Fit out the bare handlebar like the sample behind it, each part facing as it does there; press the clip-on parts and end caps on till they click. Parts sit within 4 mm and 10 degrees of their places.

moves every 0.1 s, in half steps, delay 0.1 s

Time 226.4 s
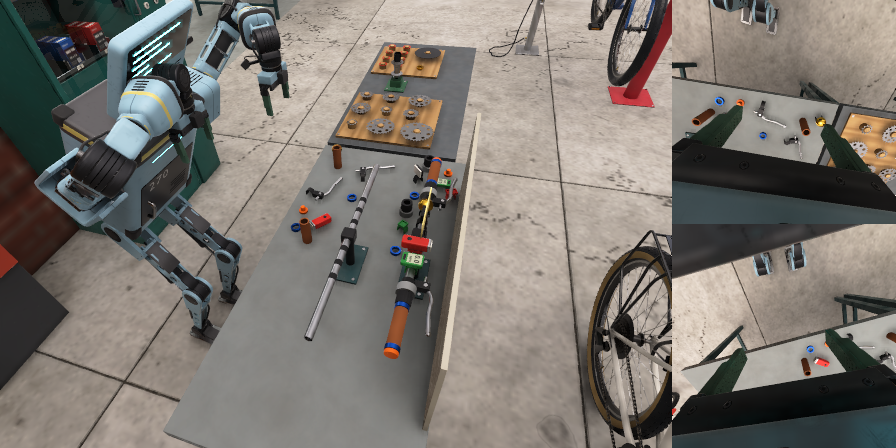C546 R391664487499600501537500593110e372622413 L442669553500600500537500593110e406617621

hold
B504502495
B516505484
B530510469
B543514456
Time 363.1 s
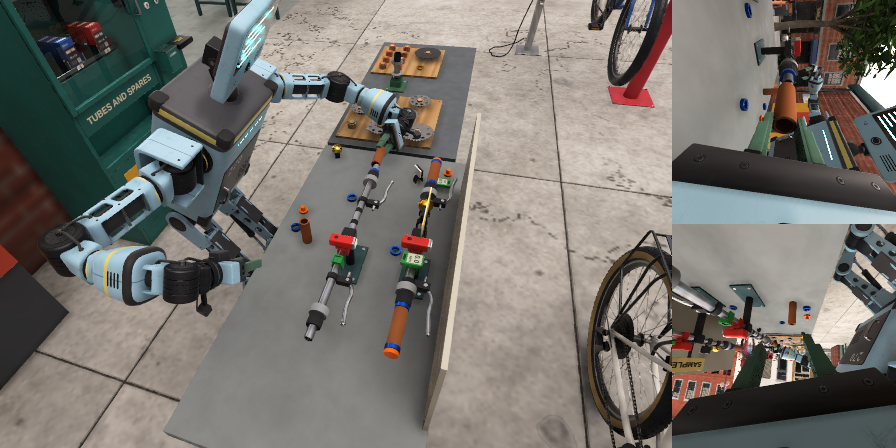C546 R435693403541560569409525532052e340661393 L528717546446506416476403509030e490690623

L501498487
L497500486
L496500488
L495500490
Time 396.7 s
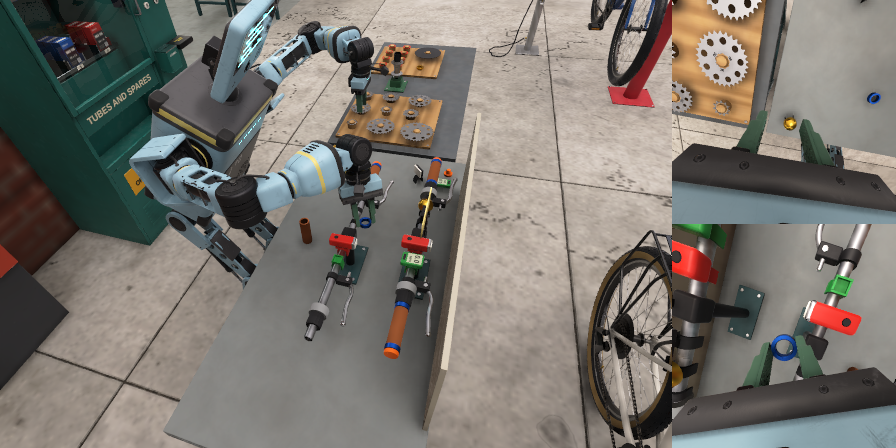C546 R508698437510596474403503476033e437648411 L513696589500600500470500405046e469651651

R412468445
R410478444502502504500
R420482450501502503500
R434480459
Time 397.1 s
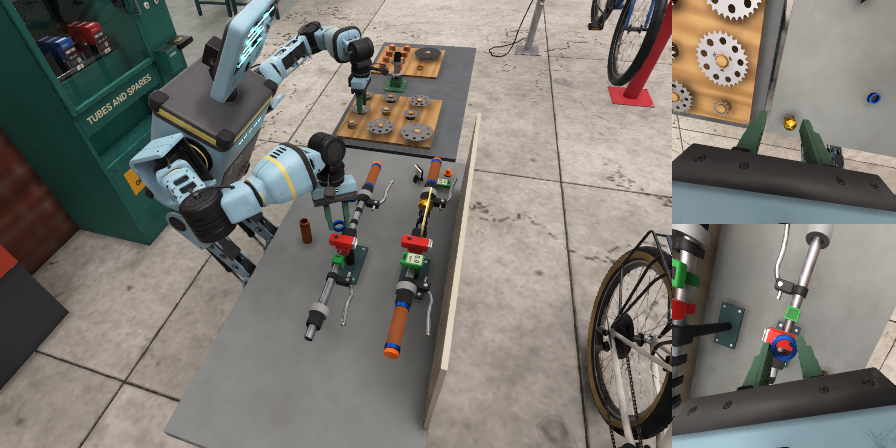C546 R489690426507597475402501478033e421646399 L513696589500600500470500405046e469651651

R454482471
R471484482e471492489
R486490492
hold
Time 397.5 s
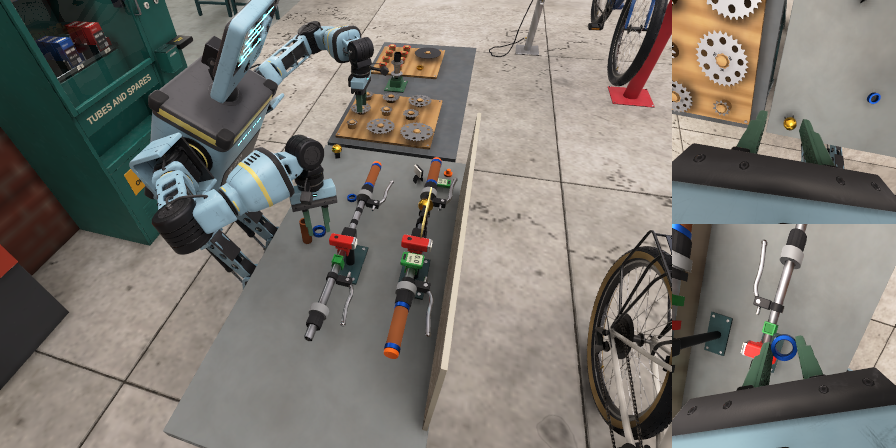C546 R478686420506597475402501478033e410646393 L513696589500600500470500405046e469651651

hold
hold
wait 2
B500496500
B500489500
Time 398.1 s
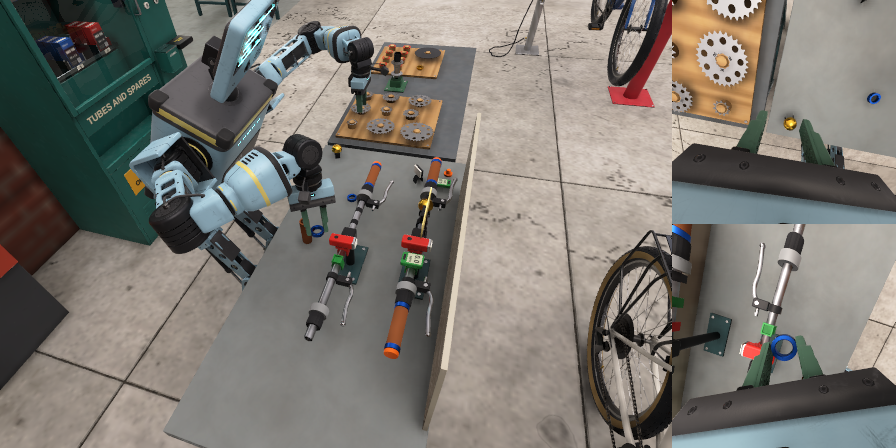C546 R478686419506597475402500478033e410646393 L513696589500600500470500405046e469651651

B499481501
B499475501
B499470501
B499468501
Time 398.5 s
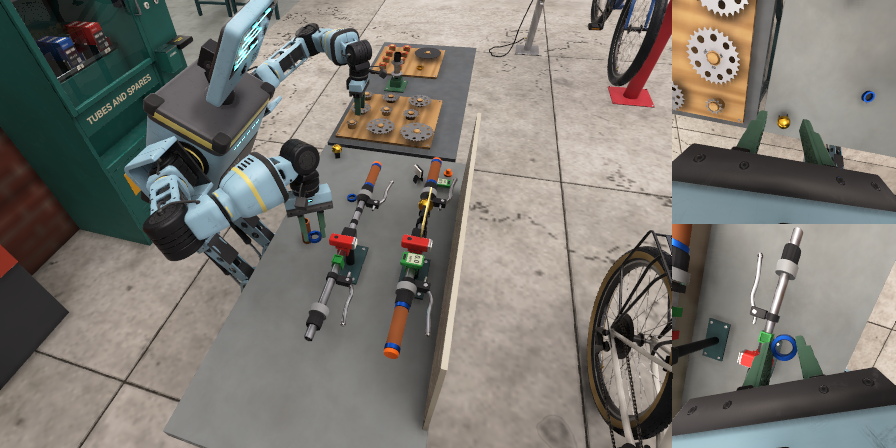C546 R476686413506597475402500478033e408645387 L511696582500600500470500405046e466651644

B499469502
B499471502
R502500501 B499476501
B500482501
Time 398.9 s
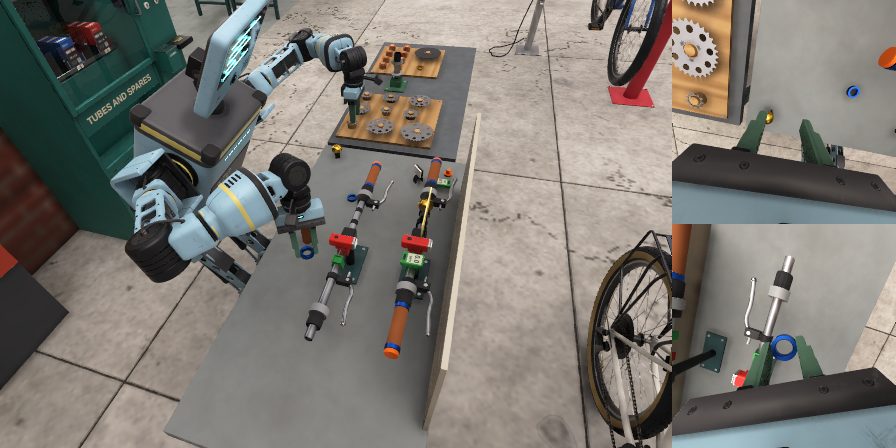C546 R471686400506597475403500478033e404646374 L506696570500600500470500405046e461651632

B500490500
hold
hold
hold
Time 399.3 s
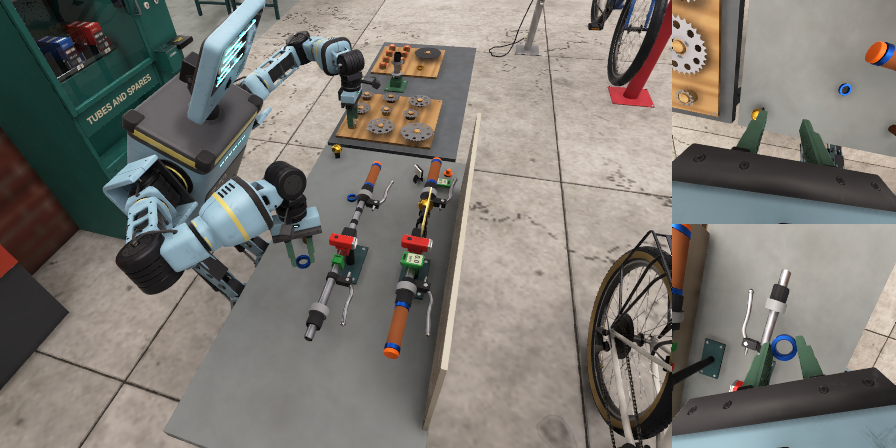C546 R470686395506597475403500478033e402646369 L504696565500600500470500405046e459651627

hold
hold
hold
hold
